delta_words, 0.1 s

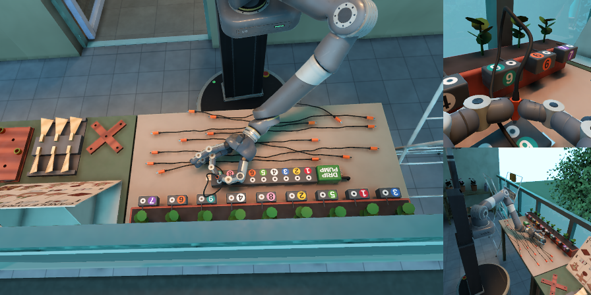R -76 935 316, -64 16 -75, -76 0 65, 3, tips 0 -16 158, 30 93 176, 0 11 160, -30 94 177. Base. Camera 1009, -6 91 41, 100 7 0

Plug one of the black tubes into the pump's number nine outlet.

R right 1 down 7 near 3 tipnear 1 tipleft 1 close 3t500507496i500500500m500487493r500500500 B500500500
